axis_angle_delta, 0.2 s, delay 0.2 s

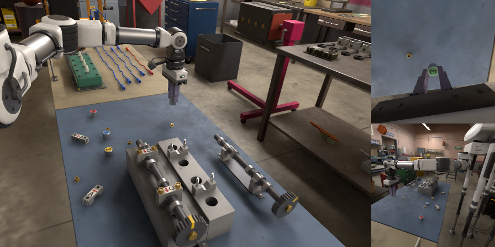R 803 253 80, 0 1 -100, 11 99 1, 25. Base. Camera 272 -499 530, 53 67 -52, 80 -59 6

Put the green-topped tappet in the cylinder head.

position: -4.0 -6.9 2.3; rotation: -0.03 0.02 -1.00 17.8; gripper: 0.0
base: 0.0 0.0 0.0
